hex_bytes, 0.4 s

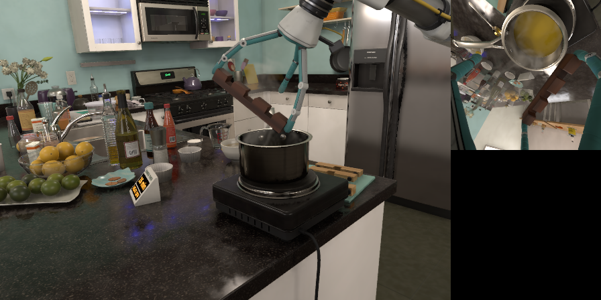R 71 96 726, -47 82 32, -55 1 -83, 175, tips 0 -108 190, 101 53 186, -100 53 187. Base. Camera 371, -2 28 96, 100 5 0

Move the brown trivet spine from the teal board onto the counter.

70FC7789F800800800000800800800800800800800800800800800800
